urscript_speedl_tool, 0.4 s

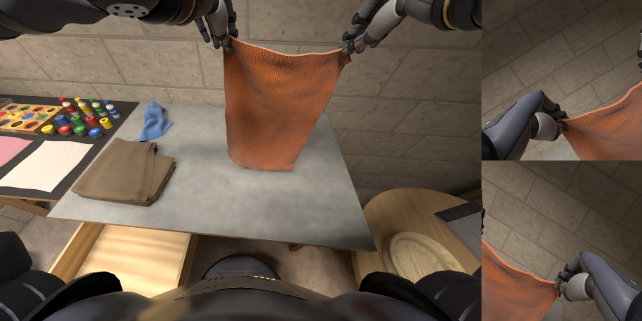R 199 108 348, -14 85 51, 3 -51 86, 0, tips 16 44 124, 20 52 126, 4 46 125, -12 47 122, -28 50 110. L -21 108 368, 23 85 48, -13 51 -85, 0, tips 14 -41 125, 22 -52 126, 2 -50 125, -13 -47 122, -28 -49 109. Base. Head 0 53. Camera 1365, 0 80 61, 100 0 0

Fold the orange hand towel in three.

speedl(in_tool([0.000, 0.000, 0.000, 0.00, 0.00, 0.00]), a=5) # right
rq_move(254) # right
set_thumb([0.000, 0.000, 0.000]) # right
set_index([0.000, 0.000, 0.000]) # right
set_middle([0.000, 0.000, 0.000]) # right
set_ring([0.000, 0.000, 0.000]) # right
set_little([0.000, 0.000, 0.000]) # right
speedl(in_tool([0.000, 0.000, 0.000, 0.00, 0.00, 0.00]), a=5) # left
rq_move(255) # left
set_thumb([0.000, 0.000, 0.000]) # left
set_index([0.000, 0.000, 0.000]) # left
set_middle([0.000, 0.000, 0.000]) # left
set_ring([0.000, 0.000, 0.000]) # left
set_little([0.000, 0.000, 0.000]) # left
set_base([0.000, 0.000, 0.000])
set_head([0.00, 0.00])
